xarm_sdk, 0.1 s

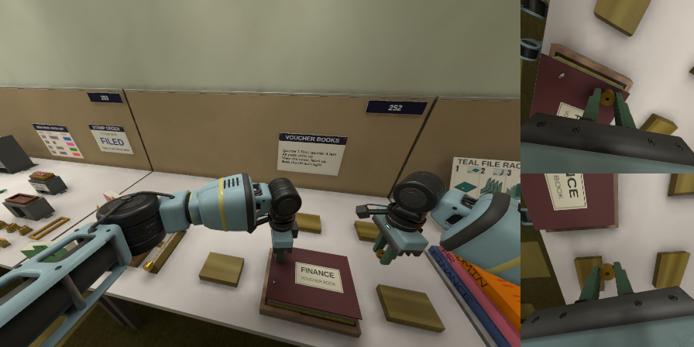R 549 -239 911, 0 0 -100, 98 18 0, 25. L 528 34 869, 0 0 -100, 97 23 0, 24. Base. Head 12 31. Camera 202 19 1334, 84 18 -52, 21 -98 0
right.set_servo_cartesian([549.1, -239.1, 911.2, 180.0, 0.1, 100.1])
right.set_gripper_position(190)
left.set_servo_cartesian([527.6, 33.6, 869.3, 180.0, -0.2, 103.6])
left.set_gripper_position(185)
base.move(0.0, 0.0, 0.0)
head.move(12.0, 31.0)

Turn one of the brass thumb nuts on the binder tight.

right.set_servo_cartesian([549.2, -239.1, 911.4, 180.0, 0.1, 100.1])
right.set_gripper_position(3)
left.set_servo_cartesian([527.8, 32.7, 869.4, 179.9, 0.3, 75.5])
left.set_gripper_position(0)
head.move(12.1, 30.9)
